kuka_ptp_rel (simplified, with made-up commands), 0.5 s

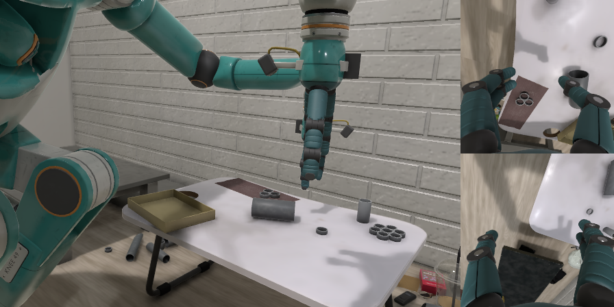R joints 121 22 -65 78 72 -98 -10, 557 106 459, 0 0 -100, 0 100 0, 126, tips 0 -75 146, 12 74 147, -12 74 147. L joints 51 67 -3 94 61 -93 98, 542 442 334, -1 1 -100, -17 -98 -1, 69, tips 0 44 145, 12 -42 146, -12 -42 146. Torso joints 55. Camera 572 -382 560, -26 94 -21, 96 27 3

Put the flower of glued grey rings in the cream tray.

L: PTP_REL {A1 19.18, A2 -5.86, A3 -12.63, A4 -14.29, A5 -3.03, A6 -0.46, A7 -21.37}
L: GRIP(69.3)
